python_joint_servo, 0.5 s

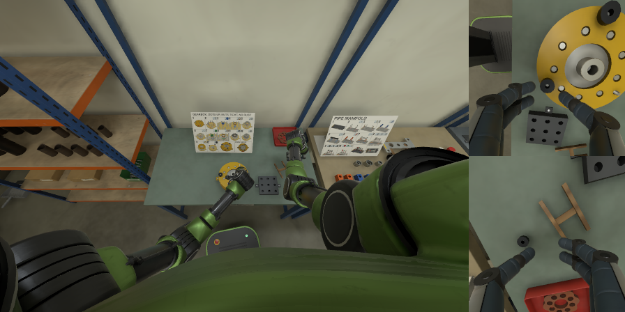R joints 24 21 58 -40 -79 -88, 513 -490 919, -1 2 -100, 32 95 1, 34, tips 0 -26 145, 12 25 146, -12 25 147. L joints -51 5 84 -31 -61 -128, 409 -110 939, 0 0 -100, 99 -13 0, 34, tips 0 26 145, 12 -25 147, -12 -26 146. Torso joints 839. Base. Head -11 60. Camera 99 -15 1828, 49 -9 -87, -19 -98 0
right.servo_j([0.422, 0.368, 1.019, -0.698, -1.378, -1.531])
right.gripper.move(0.034)
right.move_thumb(0.000, -0.026, 0.145)
right.move_index(0.012, 0.025, 0.146)
right.move_middle(-0.012, 0.025, 0.147)
left.servo_j([-0.896, 0.083, 1.460, -0.535, -1.064, -2.232])
left.gripper.move(0.034)
left.move_thumb(0.000, 0.026, 0.145)
left.move_index(0.012, -0.025, 0.147)
left.move_middle(-0.012, -0.026, 0.146)
torso.move(0.839)
base.move(0.000, 0.000, 0.000)
head.move(-0.186, 1.050)

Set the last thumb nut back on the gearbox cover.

right.servo_j([0.604, 0.284, 1.073, -0.333, -0.717, -2.612])
left.servo_j([-0.895, 0.084, 1.459, -0.535, -1.063, -2.232])
left.move_middle(-0.012, -0.025, 0.146)
